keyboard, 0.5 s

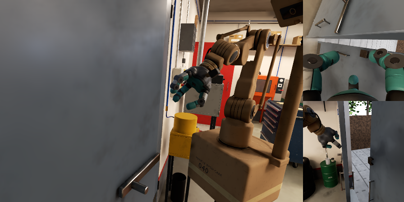R 106 119 574, -65 70 -28, -71 -46 53, 63, tips 0 -40 119, 37 21 120, -37 21 120. Camera 1610, 1 23 97, 100 -6 0

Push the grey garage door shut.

> a24 f49 s98 i5 e9 j1 x25 thumb 0 7 -3 index -10 -5 -4 middle 10 -5 -4
